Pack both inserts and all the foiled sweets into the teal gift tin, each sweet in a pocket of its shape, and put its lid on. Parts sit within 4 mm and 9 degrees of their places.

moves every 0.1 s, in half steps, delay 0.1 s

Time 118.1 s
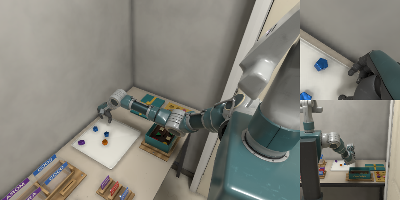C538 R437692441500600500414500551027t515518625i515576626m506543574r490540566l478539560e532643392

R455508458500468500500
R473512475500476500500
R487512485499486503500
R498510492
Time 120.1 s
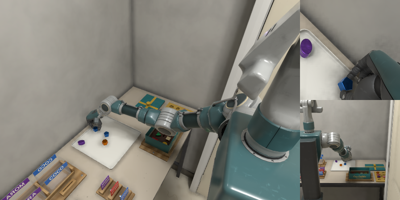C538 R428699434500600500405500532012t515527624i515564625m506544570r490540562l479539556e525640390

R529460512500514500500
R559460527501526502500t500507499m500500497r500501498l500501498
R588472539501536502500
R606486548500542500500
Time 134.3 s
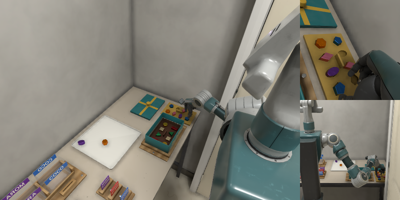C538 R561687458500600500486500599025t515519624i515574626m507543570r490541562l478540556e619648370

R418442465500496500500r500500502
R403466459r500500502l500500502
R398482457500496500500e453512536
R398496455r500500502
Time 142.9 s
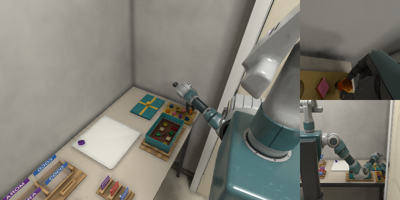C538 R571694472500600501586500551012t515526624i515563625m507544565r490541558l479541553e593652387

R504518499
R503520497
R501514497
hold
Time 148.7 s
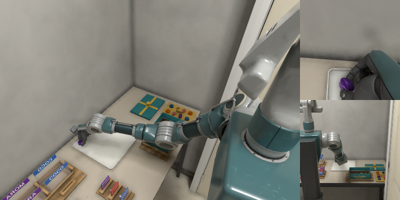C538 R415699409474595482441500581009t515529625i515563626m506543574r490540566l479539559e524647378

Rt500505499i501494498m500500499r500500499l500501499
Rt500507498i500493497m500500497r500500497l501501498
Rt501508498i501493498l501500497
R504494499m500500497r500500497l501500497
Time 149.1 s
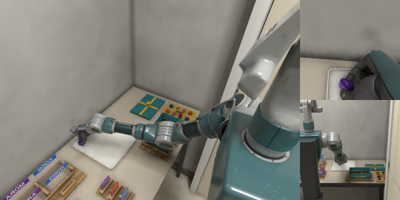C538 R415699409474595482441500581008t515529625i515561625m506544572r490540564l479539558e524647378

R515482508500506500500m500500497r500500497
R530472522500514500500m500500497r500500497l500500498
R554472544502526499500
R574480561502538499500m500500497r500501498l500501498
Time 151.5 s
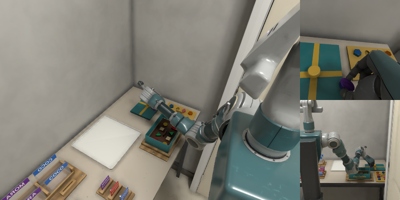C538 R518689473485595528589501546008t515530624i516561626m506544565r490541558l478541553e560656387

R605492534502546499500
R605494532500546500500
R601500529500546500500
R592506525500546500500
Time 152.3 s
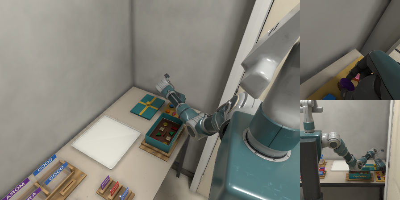C538 R551692483504595532599500488008t515530624i516561626m506544565r490541558l478541553e560651394

hold
hold
hold
R503504497500504500500
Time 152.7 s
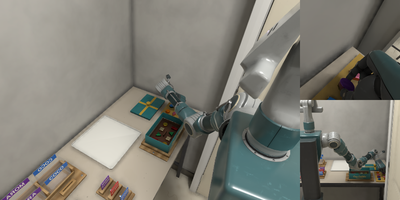C538 R552694483505595531599500483008t515530624i516561626m506544565r490541558l478541553e558650396

R505512496500508500500
R505520496
R501520497
R501514497
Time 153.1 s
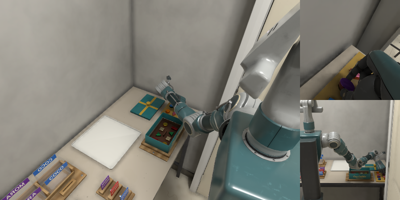C538 R553698483507595531598500479008t515530624i516561626m506544565r490541558l478541553e557649396

hold
hold
hold
R501500497t501505499i500495499r500501500
Rt500502500i500498500r500501500
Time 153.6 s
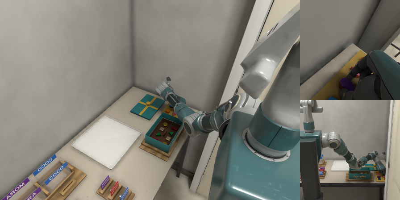C538 R553698483507595531598500479008t515530624i516561626m506544565r490541558l478541553e556649396

R499500498t500499500i500501500r500499500
Rt500498500r500499500
Rt500498500i500502500
R501498497t500497500i500502500
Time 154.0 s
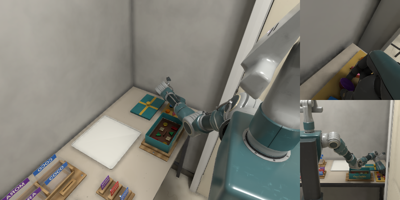C538 R552699483507595531598500479009t515529624i516563626m506544565r490541558l478541553e556649397

R501492497t500494500i500507500m500500501r500500501l500500501
R503486497t500493500i500507499m500500505r500500504
R503480495t500496500i500505499l501497503
R502480493500498500500t500501500m500500504r500499504l501498504e512498505
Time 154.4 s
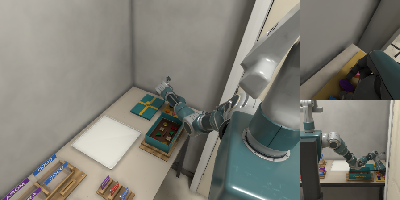C538 R552698484506595531598500479017t515524624i516568626m506544567r491541560l478541553e557649396

R501480491496482499500t500502500m500501503r500500504
R503482491489462499500i500499500m500500502r500500502l500500502
R504486486487450498500i499499500m500500502r500500502l500500502
R504486486486446496500m500500502
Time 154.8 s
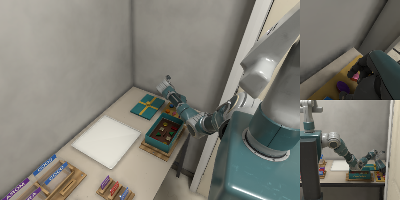C538 R553694482502596527600499496018t515524624i516570625m506544572r491540565l479539557e564652394

R501488485486446494500m500500502l500500502
R502488487487446493500
R501488485487446493500
R501488485489446491500m500500501
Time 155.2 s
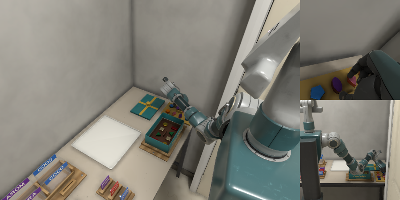C538 R553692479498598519595496530018t515524624i515570625m506544573r491540566l479539559e572654391

R501490483491446490500e561496493
R501494483491446490500
R501496483492446488500
R501502485494448487500
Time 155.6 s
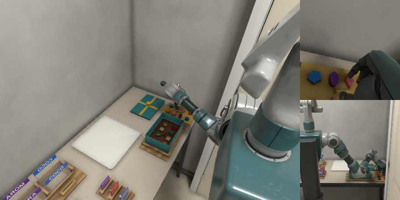C538 R553690476500600510574494567018t515524624i515570625m506544574r491540566l479539559e587654388

R501508489495462491500
R500512494497480497500
R499510496500492500500
R501504497500498500500
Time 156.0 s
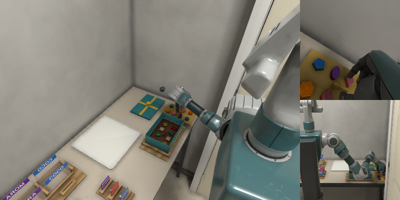C538 R553692474503600507556492583018t515524624i515570625m506544574r491540566l479539559e593653386

hold
hold
R501514497t500502500i500498500
R501526497t499505500i500496500
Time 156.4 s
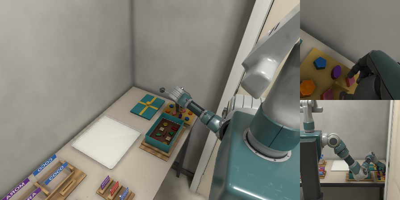C538 R553693474503600507555493583018t515524624i515570625m506544574r491540566l479539559e593653386

R501528497
R501516497t500504500i500496500
R501508497t500504500i500496500
Rt500504500i500496500
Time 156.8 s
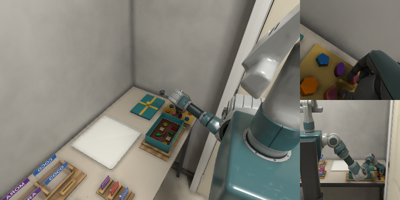C538 R553698474503600507556493583011t515529624i515566625m506544574r491540566l479539559e592654385

Rt500504500i500496500
Rt500504500i500496500
Rt500504500i500496500
Rt500504500i501496500
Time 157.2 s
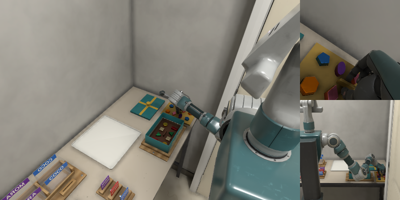C538 R553698474503600507556493583003t515534624i515561625m506544574r491540566l479539559e592654385

Rt500504500i501495500
Rt500504500i501496500
Rt500504500i500495500
Rt500501500i500498500
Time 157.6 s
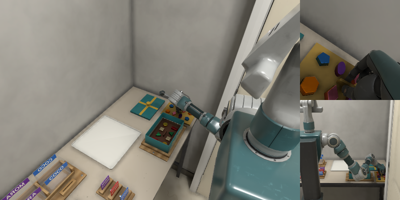C538 R553698474503600507556493583000t515537625i516556626m506544574r491540566l479539559e592654385

Rt500505498i500495498m500500499l500500499
R501498497t501509496i502492496m500500497r499500497l501500497
R501482497499498498500t501509497
R499462496501492497500t501509497i502491497m500500497
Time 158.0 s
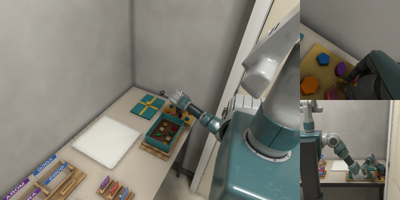C538 R553698474503600507556493583000t515538624i516555625m506544573r490540565l479539558e592654385

R499442496502480499500m500500497r500500497l501501497e535482510
R499434492501468502500m500500497e549476510
R498430488500462500500m500500497r500500497e552474506
R493432483500460500500m500500497r500501497l500500498e547474504
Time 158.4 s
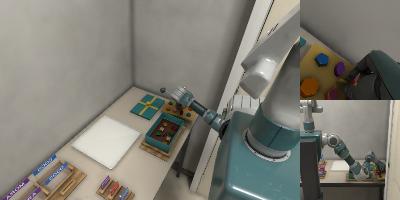C538 R553687473503600508541492591000t515539624i517555625m506544569r490540561l479540555e601650386

R488438476500460500500e544476501
R486442469500462500500m500500497r500501497l500500498e543476497
R480452458500462500500
R476462451500462500500m500500497r500501498l500501499
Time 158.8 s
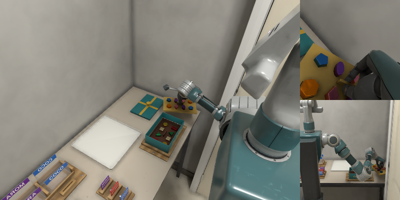C538 R550676469501600508518492598000t515539624i517555625m507544566r490541558l479540553e607646386

R472476444500462500500
R471484440498462501500
R471488440498460501500m500501499r499501499l500501499
R471490440500460500500e533484485
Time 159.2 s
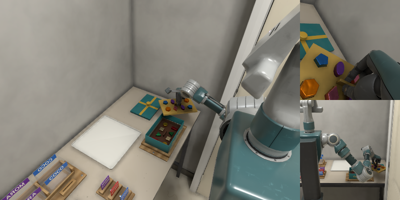C538 R545671458499600508491492599000t515539624i517555625m507544563r490542557l478541552e614644383

R470492438501462502500e532482488
R470490438501462502500
R469490441498462501500
R469490441498460501500
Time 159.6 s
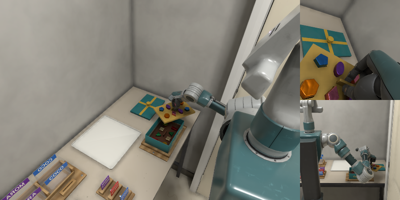C538 R538669445496600508461491592000t515539624i517555625m507545563r490542556l478542551e621640379

R469492441500460500500
R470492438500462500500
R471500440500462500500
R471510442498462501500
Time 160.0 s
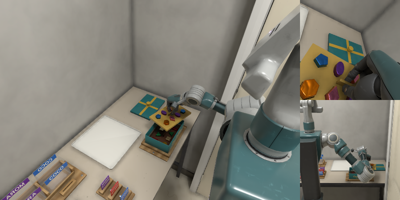C538 R532668434495600506441492580000t515539624i517555625m507545563r490542556l478542551e624637379

R477526453498460501500
R483538467500462500500
R493538483500474500500
R496526493501484502500
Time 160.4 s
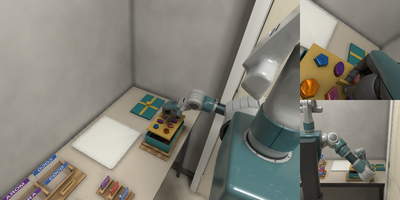C538 R528672425494600504421493561000t515539624i517555625m507545563r490542556l478542551e627634380

R499512496t502509497i500492497r500501500
R499504498500498500500
hold
hold
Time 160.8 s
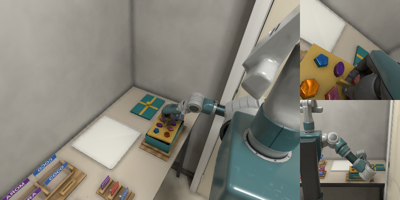C538 R527676424493600504417492555000t515539624i516555625m507545563r490543556l478542551e628632380

hold
hold
hold
R497500497
